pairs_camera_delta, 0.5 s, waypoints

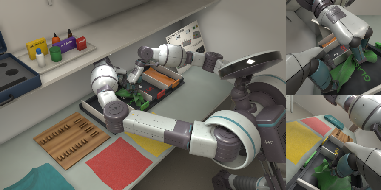R -51 -21 1664, -2 77 63, -67 46 -59, 0, tips 19 48 155, 31 60 154, 6 63 154. L -147 -60 1723, -2 78 63, -66 46 -59, 43, tips 21 -26 153, 30 -89 155, 6 -89 155. Base. Camera 1131, 2 -78 -63

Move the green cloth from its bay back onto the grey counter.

R: thumb thumb_x=+5 thumb_y=+33 thumb_z=-13 index index_x=-3 index_y=-17 index_z=-8 middle middle_x=+0 middle_y=-7 middle_z=-4 | L: position x=+8 y=+42 z=+23 grip=+1 thumb thumb_x=+0 thumb_y=+0 thumb_z=+0 index index_x=+1 index_y=+0 index_z=+0 middle middle_x=-1 middle_y=+0 middle_z=+0 | base forward=+0 left=+0 turn_left=+0.0
